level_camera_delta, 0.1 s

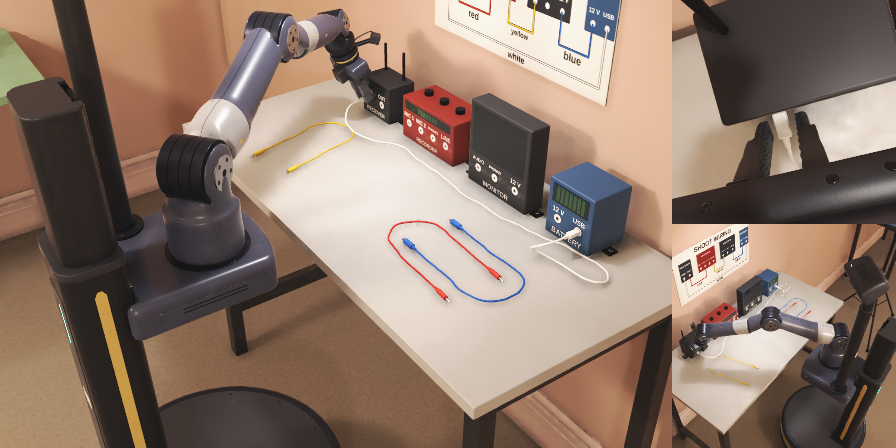R 27 940 1956, 32 93 20, 52 0 -85, 26. Base. Camera 1797, -3 56 83, 100 5 0

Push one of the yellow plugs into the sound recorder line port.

R494491497500499500503 B500500500
